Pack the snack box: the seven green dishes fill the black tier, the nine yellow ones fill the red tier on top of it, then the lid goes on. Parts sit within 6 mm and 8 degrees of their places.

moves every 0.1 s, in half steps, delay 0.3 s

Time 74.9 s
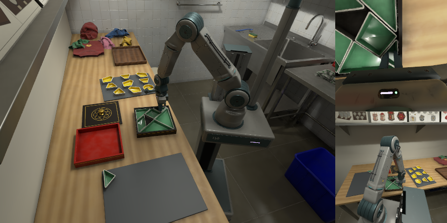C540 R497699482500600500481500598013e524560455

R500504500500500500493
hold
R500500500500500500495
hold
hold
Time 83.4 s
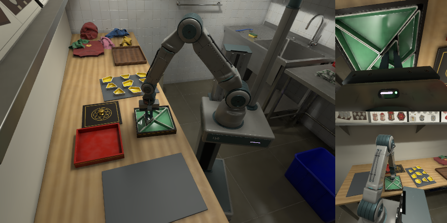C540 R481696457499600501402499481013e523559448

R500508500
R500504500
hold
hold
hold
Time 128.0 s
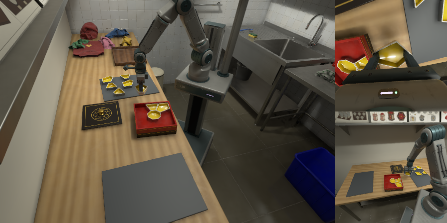C540 R466676500501600501473500596069e518548512

R516510407500434502500
R511508439498454500500
R506504466498476500500
R501502488500492500500
R499500498500498500500
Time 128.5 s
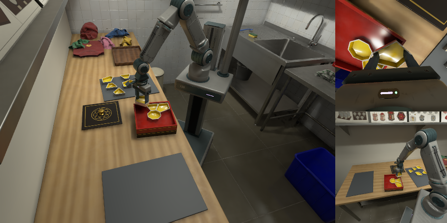C540 R471678474500600500419500559069e517552504

R500500500
hold
hold
hold
hold
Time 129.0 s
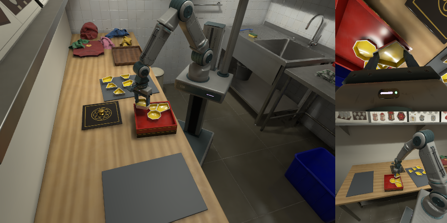C540 R471679471500600500416500554069e517553504

R500512500
R500526500502500500500
R500536500
R499536498
R500534500
R500530500
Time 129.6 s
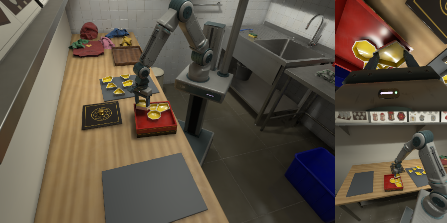C540 R471681471500600500416500554069e516554503

R500522500
R500514500
R500508500
R500506500
hold
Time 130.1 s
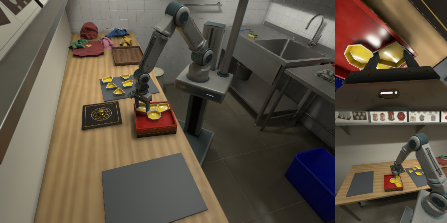C540 R471690471500600501416500554069e512559499

R500502500500500500490
R500500500500500500490
R500500500500500500490
R500500500500500500497
hold
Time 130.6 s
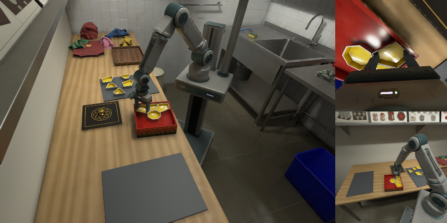C540 R471691471500600501416500554059e512559499

R500500500
hold
hold
hold
hold
R500474500
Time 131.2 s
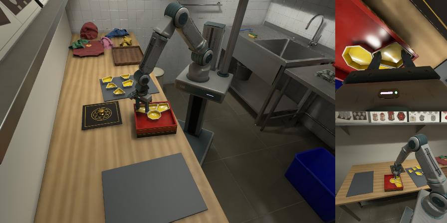C540 R471691471500600501416500554056e512559499

R500448502
R495446511500502500500
R491464527500504500500
R476482558500510500500
R464488588500514500491
R456492613500518500500
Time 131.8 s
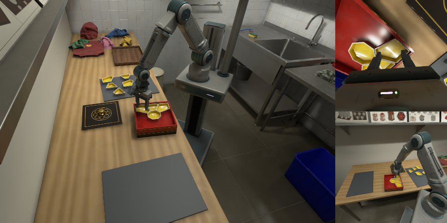C540 R471682472500600501416500555056e515554503

R453496618500520500492
R452500622500520500500
R450500622500520500491
R450500622500520500500
R450500620500522500492
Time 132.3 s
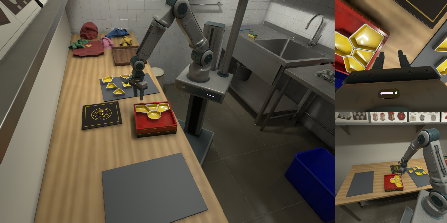C540 R462680493500600500423500564040e512552513

R452500620500520500500
R452500622500520500500e470514546
R452500622502520500500e471516544
R452502622502520500500e468520548
R452504622500520500500
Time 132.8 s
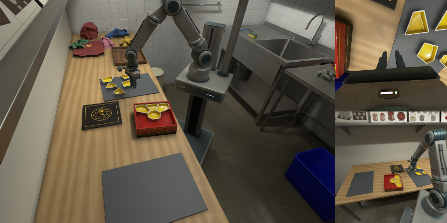C540 R448680526500600500437500578023e502553530

R452510622500522500500
R452524620500522500500
R453538616500520500500
R457546609500518502500
R463544594501516502500
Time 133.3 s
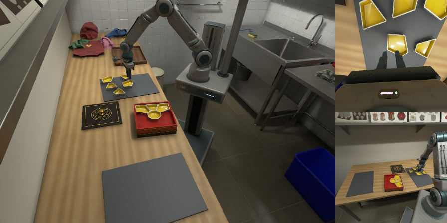C540 R436682556500600500452500588023e493560543

R475530562501510502500
R486518534500506500500
R495506513
hold
R500500500
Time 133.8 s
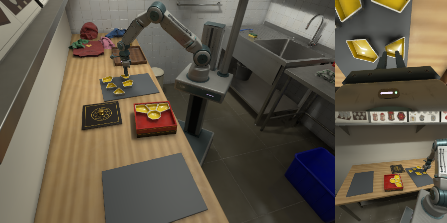C540 R427691578500600500464500593023e484571554

hold
hold
hold
R498512500
R494526499502500499500
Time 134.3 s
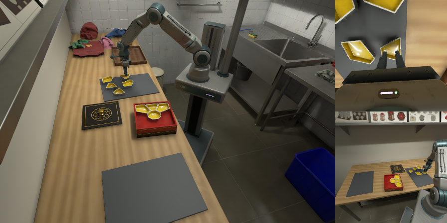C540 R426692579500600500465500594023e484572554

R494534499
R498530500
R502520500
R502512500500500500516
hold
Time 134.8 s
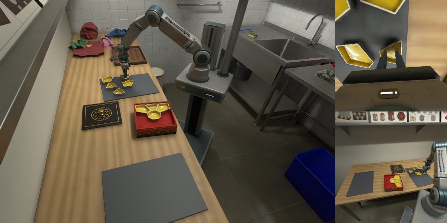C540 R426697579501600501465500594023e481576554

R498502500
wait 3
R500476500500500500506
R500448498
R503424488500496502500
R511422472500490500500
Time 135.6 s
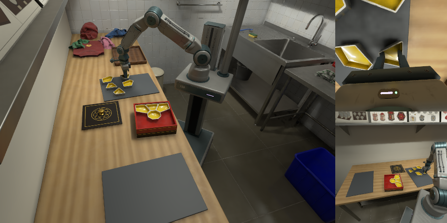C540 R426699579501600501465500594036e481576554

R521426439500480500500
R532436409498472500500
R542452387498464500500
R544470379500460498500
R545486375500458498500
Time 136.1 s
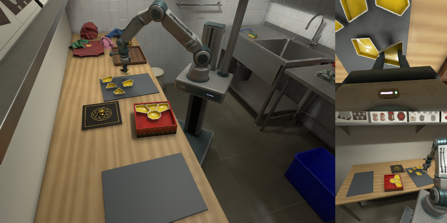C540 R428683574501600501459499591037e489565550

R545496373500460500500
R547498376500460500500
R545500375500460500500
R543500375499460498500
R545500375499460498500
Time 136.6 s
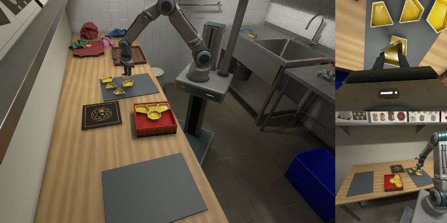C540 R440676541500600501429499570037e501553535

R545498375498460500500
R547500376500460500500
R545500375500460500500
R545500375500460500500
R545500375498460500500
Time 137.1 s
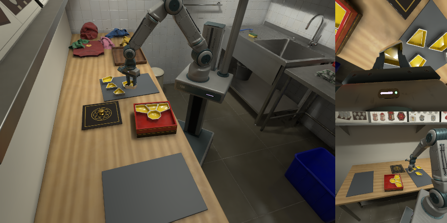C540 R451676510500600500409500541037e508551524

R547502376498460500500
R545506375500460500500
R544510377500460500500
R540512386498462500500
R534510403498468500500
